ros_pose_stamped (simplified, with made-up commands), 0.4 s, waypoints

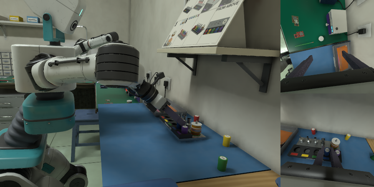R 542 -272 56, 76 -11 -65, -14 -99 0, 24. L 465 222 169, 37 -5 -93, 92 -13 37, 128. Base. Camera 111 -880 326, 37 91 -21, 93 -37 4
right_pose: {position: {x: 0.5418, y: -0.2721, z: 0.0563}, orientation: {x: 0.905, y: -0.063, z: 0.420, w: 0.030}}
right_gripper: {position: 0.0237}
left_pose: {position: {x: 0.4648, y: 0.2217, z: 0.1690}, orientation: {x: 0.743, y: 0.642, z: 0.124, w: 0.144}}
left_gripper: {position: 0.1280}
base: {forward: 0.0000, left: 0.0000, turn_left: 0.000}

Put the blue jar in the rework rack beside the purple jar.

right_pose: {position: {x: 0.5419, y: -0.2721, z: 0.0510}, orientation: {x: 0.905, y: -0.063, z: 0.420, w: 0.030}}
right_gripper: {position: 0.0178}
left_pose: {position: {x: 0.4647, y: 0.2215, z: 0.1693}, orientation: {x: 0.743, y: 0.642, z: 0.124, w: 0.144}}
